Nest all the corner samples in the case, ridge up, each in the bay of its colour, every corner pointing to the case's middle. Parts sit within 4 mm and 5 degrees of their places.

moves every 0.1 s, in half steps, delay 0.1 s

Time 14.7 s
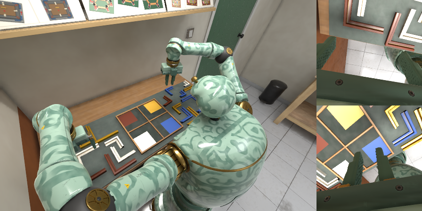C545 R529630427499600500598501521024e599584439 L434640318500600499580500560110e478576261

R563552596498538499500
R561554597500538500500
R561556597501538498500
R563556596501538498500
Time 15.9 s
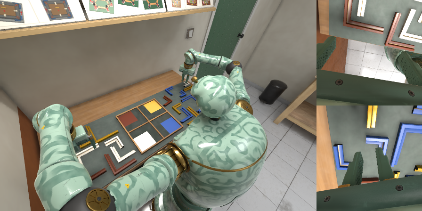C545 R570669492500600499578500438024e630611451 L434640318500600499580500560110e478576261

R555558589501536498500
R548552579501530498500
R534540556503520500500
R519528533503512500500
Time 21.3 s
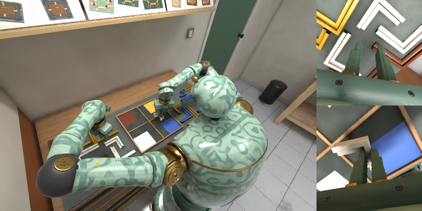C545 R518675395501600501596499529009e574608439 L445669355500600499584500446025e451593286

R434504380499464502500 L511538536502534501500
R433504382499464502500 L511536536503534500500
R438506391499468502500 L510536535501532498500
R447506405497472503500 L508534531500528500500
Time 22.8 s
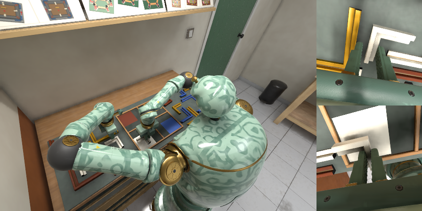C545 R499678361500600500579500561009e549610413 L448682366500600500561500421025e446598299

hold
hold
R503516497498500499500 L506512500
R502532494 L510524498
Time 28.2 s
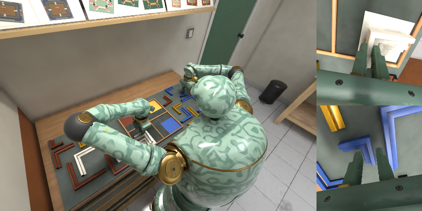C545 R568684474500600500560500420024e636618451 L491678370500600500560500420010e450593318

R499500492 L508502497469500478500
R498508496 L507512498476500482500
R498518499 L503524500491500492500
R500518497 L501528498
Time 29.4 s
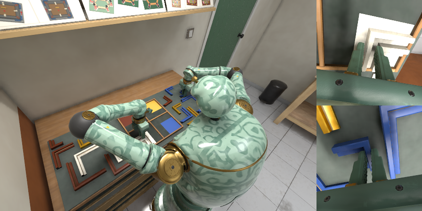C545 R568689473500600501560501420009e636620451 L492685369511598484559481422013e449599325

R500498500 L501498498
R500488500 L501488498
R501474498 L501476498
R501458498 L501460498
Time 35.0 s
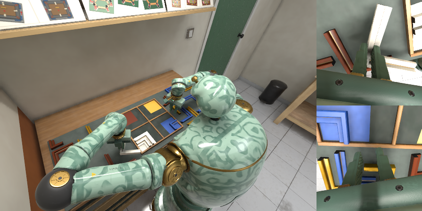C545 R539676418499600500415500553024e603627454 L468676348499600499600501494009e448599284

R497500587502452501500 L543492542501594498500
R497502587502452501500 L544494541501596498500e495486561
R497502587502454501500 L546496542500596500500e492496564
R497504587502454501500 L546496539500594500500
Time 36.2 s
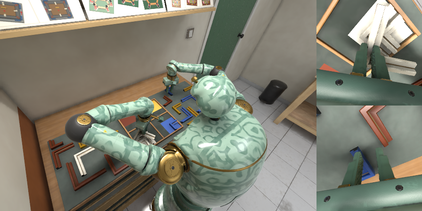C545 R536680472500600500409500458024e607621454 L497676371500600500453500412009e448598322

R497516550503472500500 L530510518501552498500
R498516527501484498500 L516512509500530500500
L507508504500514500500
R499502502502498501500 L503502500
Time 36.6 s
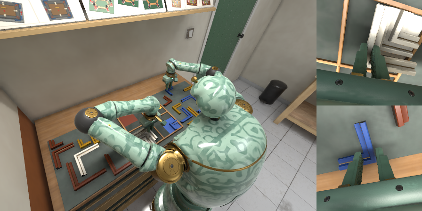C545 R536684483500600499420500440024e601623453 L503679375500600500421500439009e450601332

hold
hold
hold
hold
R500508494500498500500 L500512500
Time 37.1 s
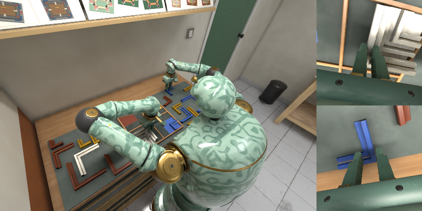C545 R535684484500600500420500439024e602623453 L503679375500600500420500440009e450601332

R499518492500496500500 L500524500501500498500e492524506
R500522494500496500500 L498528499
R500518497 L498524499
R500512497 L501520496
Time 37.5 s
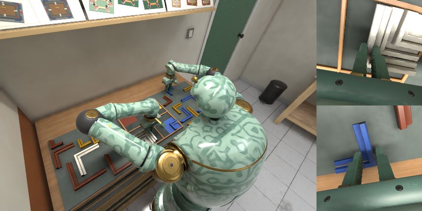C545 R535687483500600500422500438024e602625453 L503683376501600500420501440009e449605332

R500508500 L501514496
R500506500 L500508497
R501502498500500500476 L500504497500500500510
L501502498500500500504
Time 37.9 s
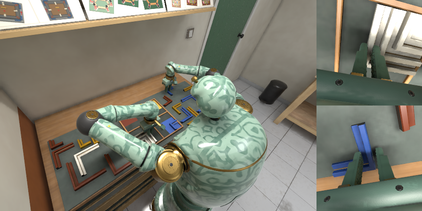C545 R535690483500600500422500438024e602626453 L503686375501600501420501440009e448607333

hold
hold
R500498500 L500496500
R500488500 L501486498
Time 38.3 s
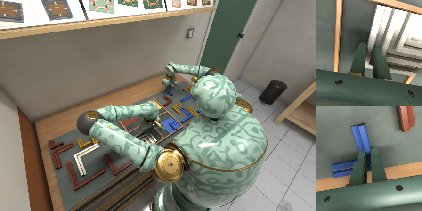C545 R535690482500600500422500438009e602626453 L503687375501600500420501440013e449607333

R501474498 L501474498
R500458497 L501460498
R500452497 L500452497500500500511e506474487
R501462490 L491462495500492500500e498482477
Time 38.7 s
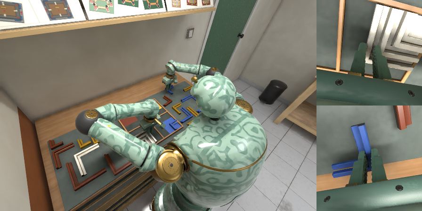C545 R535685482500600500422500438009e602623453 L503682375501600501420501440013e449604331

R500474479 L479478490500480500500e495490472
R498484456 L457488479500456500500e487490447
R496484434 L434492467500436500500e483494422
R496486415 L416496457500418500500e481504405
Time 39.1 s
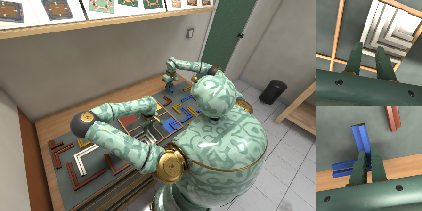C545 R535679476500600500422500438009e605619453 L496676372501600501436501423024e447600319

R496488407 L409498453500410500500e485510398
R496492404 L406500453499406502500e489516399
R496490404 L403500453499404502500
R497492402498502499500 L403500453499406502500
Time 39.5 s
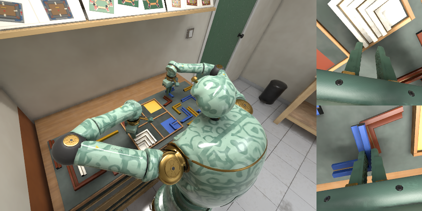C545 R534676459499600501422500438009e607619453 L480676364501600501487501401024e444603302

R497494402 L404502452499406502500
R496496404 L403504453499404502500e507534424
R496498404 L403506453499404502500e508542433
R494498403 L403508453499406502500
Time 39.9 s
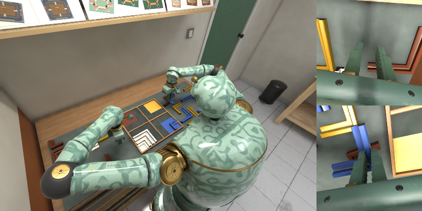C545 R533675439500600501421500438009e605618453 L459676354500600501554501416024e445608284

R496500404 L401510452499406502500
R496502404 L401510452497406500500
R496502404 L403510453497404500500
R496502404500502500500 L403512453499404502500
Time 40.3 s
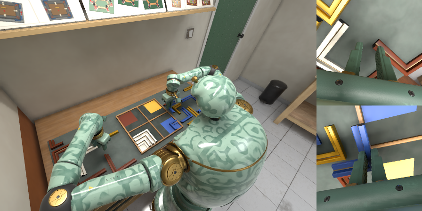C545 R532675416500600500421500438009e595620451 L436678343501600500597499477024e448617271

R494504405 L403514453499406502500e504522483
R496508412 L409514456499414502500e501516493
R497508424 L420516461499424502500
R499510446 L444514473499444502500
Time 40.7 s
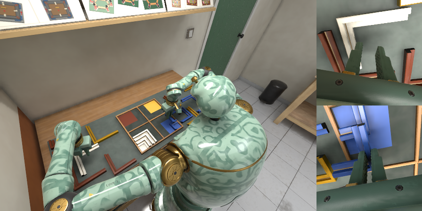C545 R531676399500600501421500439009e585621448 L419681335501600500594499535024e449620269

R499512467 L466514484499466502500
R500508487 L485508493
L494502498500496503500
hold
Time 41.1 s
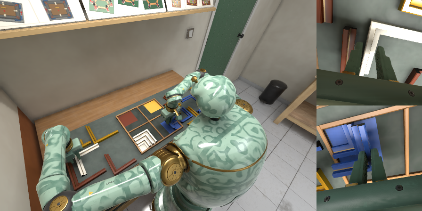C545 R531678391500600500421500439009e579623446 L411684331501600500580499560024e448620270

hold
R500514500 L502508501
R498528499 L502516501
R500530500499500502500 L500518500
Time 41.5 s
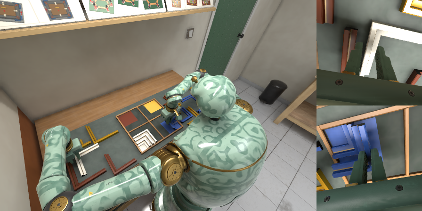C545 R531680391500600500421500439009e579625446 L411685331500600500580500560024e448620270

R503524500 L500516500
R504518498 L500514500
R504514498 L500510500
R503508500 L501504498500498500500
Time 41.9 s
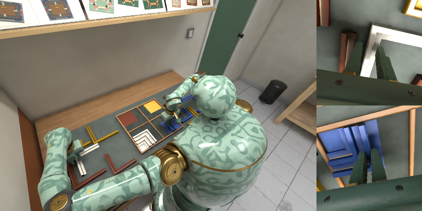C545 R531685391499600499421499439009e580628446 L411689332500600500580500560024e448620271

R502504501500500500510 L501502498500498500476
R503502500500500500504
R501500498
hold
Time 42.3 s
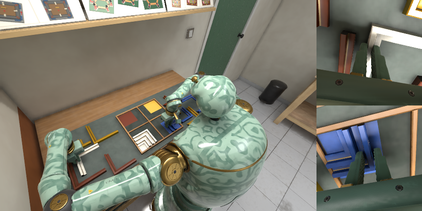C545 R531686391499600499421499439013e580629446 L411689332500600500579500561009e448620271

R500498500 L500498500
R500488500 L501488498
R500474500 L501474498
R501460498 L503460500
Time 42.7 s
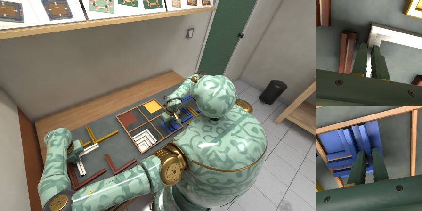C545 R531685391499600499421499439013e580628446 L411688331500600500579500561009e448620271

R503452500500500500511 L504452501500502500500
R506462511500504500500 L510460506500506500500
R515476526500512500500 L521474513500512500500
R531488556500524500500 L545482528498524499500
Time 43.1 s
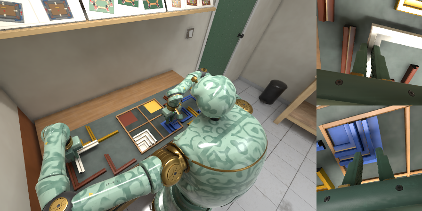C545 R532677392499600499419499441024e581623447 L412680332500600500581500558009e448619269

R546492584500536500500 L566484543500536500500
R562496603500546500500 L583486553500546500500e494480519
R569498610501552498500 L594488560500550500500e492474528
R578502606500552497500 L598490561500552500500e491468535
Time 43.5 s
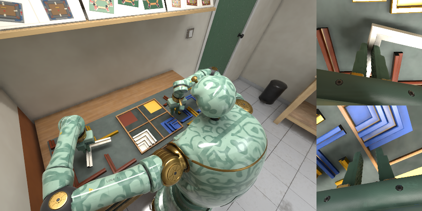C545 R544675414498600500404498470024e606623454 L429676343499600500596501529009e447615274

R585502597501552498500 L598492561501552498500e491462547
R594504586501554498500 L597494562500554497500e490460557
R602504575501554498500 L597494562501554498500
R610508563501554498500 L597496562501552498500
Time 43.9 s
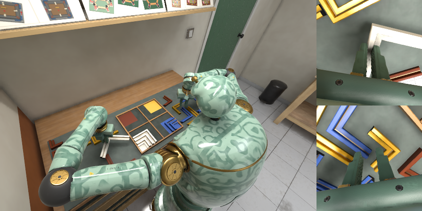C545 R561676431499600500400499504024e627624453 L447675355499600500600501495009e446608282

R619508549501552498500 L597496562501552498500
R632510537501554498500 L598500561501554498500e501470591
R639512525500554497500 L598502563501554498500e503478592
R646514514498554499500 L597502562501554498500e510480598
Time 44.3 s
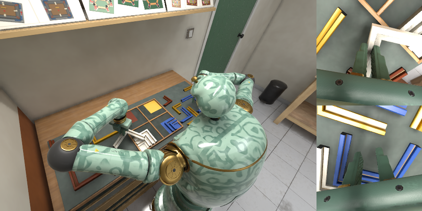C545 R586678441499600500409499542024e656627443 L467675368499600500591501458009e446599299

R649516507498552499500 L597504562501552498500e516484601
R645516500501548498500 L591506557501548498500e520492596
R629518497500542497500 L578508551501542498500e521502586
R590518496500530497500 L555512537503530497500e517506562
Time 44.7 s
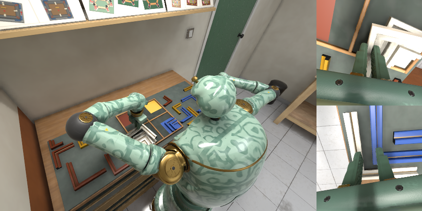C545 R620682443499600500433499574024e686629411 L488677381499600500567500426009e450596325

R554516496500518497500 L533514523503518497500e510508538
R525510498500508497500 L512508510501508498500e504506517
hold
L502500501
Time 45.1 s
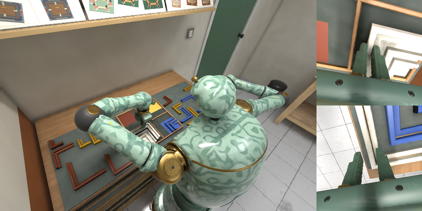C545 R627684442500600500439500579024e689629404 L492679384500600500561500420009e451597330

hold
R498500499 L500502500
R496508499 L500512500
R496514499502500501500 L502524501
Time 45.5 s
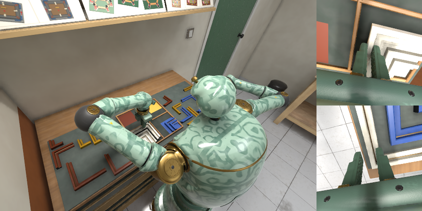C545 R627685442500600500439500579024e688629404 L493680384501600500561500421009e451598331

R497516500 L500528500
R498516499 L500524497
R498514499 L500518497
R500510500 L500514497
